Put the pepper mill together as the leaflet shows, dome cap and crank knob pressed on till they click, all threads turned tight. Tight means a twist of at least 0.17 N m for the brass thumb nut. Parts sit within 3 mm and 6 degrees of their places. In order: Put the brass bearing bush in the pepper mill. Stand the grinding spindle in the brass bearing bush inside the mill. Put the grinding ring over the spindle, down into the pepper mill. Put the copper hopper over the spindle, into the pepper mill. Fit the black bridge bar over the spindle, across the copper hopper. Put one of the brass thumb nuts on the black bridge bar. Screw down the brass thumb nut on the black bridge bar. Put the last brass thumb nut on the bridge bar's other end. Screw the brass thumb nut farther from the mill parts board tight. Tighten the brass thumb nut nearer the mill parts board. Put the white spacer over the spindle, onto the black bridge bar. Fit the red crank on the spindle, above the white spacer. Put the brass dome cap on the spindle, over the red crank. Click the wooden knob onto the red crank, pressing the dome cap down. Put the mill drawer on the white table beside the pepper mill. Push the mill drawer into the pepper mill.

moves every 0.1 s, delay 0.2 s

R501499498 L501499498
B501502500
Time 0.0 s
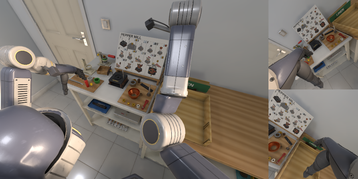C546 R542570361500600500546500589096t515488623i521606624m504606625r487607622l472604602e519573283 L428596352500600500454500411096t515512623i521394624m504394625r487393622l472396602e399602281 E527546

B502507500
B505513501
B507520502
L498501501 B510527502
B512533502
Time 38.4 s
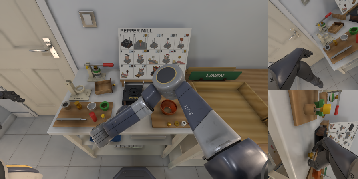C548 R499639324573566519474501597022t515521624i515572625m507544567r490543559l479539553e530563314 L381595307500600500499500400096t515512623i521394624m504394625r487393622l472396602e387601231 E500549

R501495499r500498504l500500502
R501487499m500500502r500499505
R501485499499500502500m500500501r500500502l501500502
R502490499498498506500r500500502l501500502
R503494499497496510500
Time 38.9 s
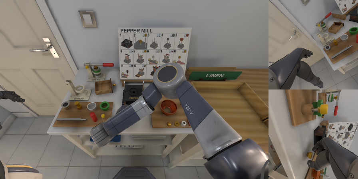C548 R499636324573566519474501597023t515521624i515573625m506544573r490540565l478539557e531561315 L381595307500600500499500400096t515512623i521394624m504394625r487393622l472396602e387601231 E500549

R504494499496495513500m500500501l500500502e527487506
R505493498495494515500l500500501
R505493497495493516500
R505494498494493516500
R505494498493493516500
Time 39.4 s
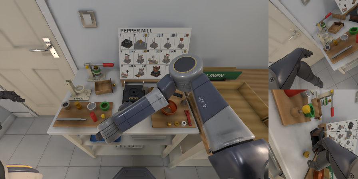C548 R500633324555582519465501594023t515521624i515573625m506544574r490540566l479539560e548555318 L381595307500600500499500400096t515512623i521394624m504394625r487393622l472396602e387601231 E500549

R505494498493493516500e545493496
R505494499493493516500
R505495499492493515500
R505497498491493515500
R505498499491494514500
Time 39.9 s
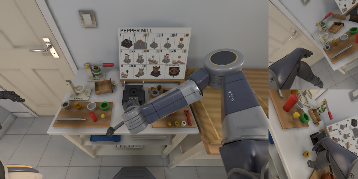C548 R501631323525596513453501588023t515521624i515573625m506544574r490540566l479539560e573552315 L381595307500600500499500400096t515512623i521394624m504394625r487393622l472396602e387601231 E500549

R505499500492494513500e539502483
R503500499494495511500
R502502499496497507500
R501503499
R501502500499500501500
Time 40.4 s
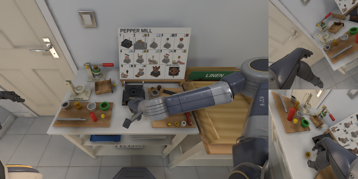C548 R502631323501600500443500582023t515521624i515573625m506544574r490540566l479539560e591554307 L381595307500600500499500400096t515512623i521394624m504394625r487393622l472396602e387601231 E500549

hold
hold
hold
hold
R499508502
R497516505
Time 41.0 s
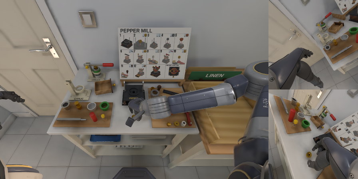C548 R502631323500600499443501582023t515521624i515573625m506544574r490540566l479539560e592555307 L381595307500600500499500400096t515512623i521394624m504394625r487393622l472396602e387601231 E500549

R498516504
R500512501
R501507499
hold
hold
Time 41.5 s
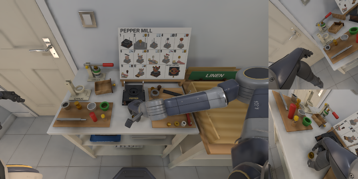C549 R501639324500600499443501582023t515521624i515573625m506544574r490540566l479539560e591561308 L381595307500600500499500400096t515512623i521394624m504394625r487393622l472396602e387601231 E500549

hold
Rt501504500i500496500
Rt501505500i500495500
Rt500505500i500495500
Rt500504500i500495500
Rt500504500i500495500
Rt500504500i500495500
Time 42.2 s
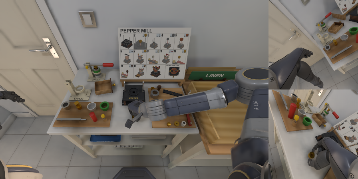C548 R501639324500600499443501582015t515526624i515568626m506544574r490540566l479539560e591561308 L381595307500600500499500400096t515512623i521394624m504394625r487393622l472396602e387601231 E500549

Rt500504500i500494500
Rt500503499i500496499r500500499
Rt500509497i501491497m500500497r500500498l500501498
Rt501515495i502487495r500500497l501500497
R501498499i502487496m500500497r500500497l501501497
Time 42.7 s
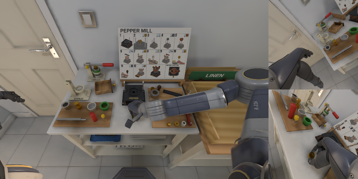C548 R501638324500600499443501582011t515528625i515564626m506544574r490540566l479539559e591561308 L381595307500600500499500400096t515512623i521394624m504394625r487393622l472396602e387601231 E500549

R501492499t502514496i502487496m500500497r500500497l501501497e499490501
R501484500m500500497r500500497
R500477506500499500500m500500497r500500497l500500498
R501472514
R501471525m500500497r500501497l500500498
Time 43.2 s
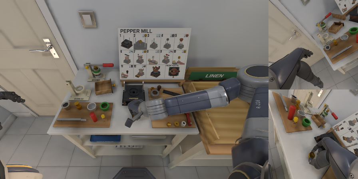C548 R501634325500600499443501582009t515530624i515563625m506544569r490540561l479540555e591555308 L381595307500600500499500400096t515512623i521394624m504394625r487393622l472396602e387601231 E500549

R500473535e498474497
R500476542m500500497r500501498l500501498
R499480544500499500500
R500486544m500501497r500501498
R501491541e492502505
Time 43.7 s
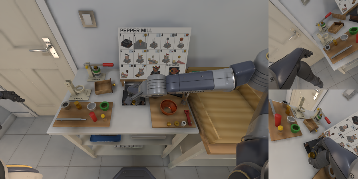C548 R500619343500600499442501582009t515530624i515563625m506544565r490541558l478541552e589544307 L381595307500600500499500400096t515512623i521394624m504394625r487393622l472396602e387601231 E500549

R501498532e491505506
R501505522r499502499l500501499e494509505
R501510510e495509504
R501512502e496507503
R501507499
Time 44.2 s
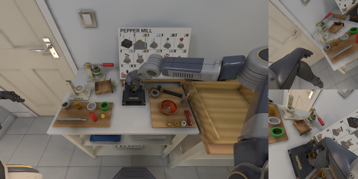C549 R500618361500600498442502581009t515530624i515563625m506545562r490543556l478542551e586547309 L381595306500600500499500400096t515512623i521394624m504394625r487393622l472396602e387601231 E500549

hold
hold
hold
R501501498
R501503498500500501500
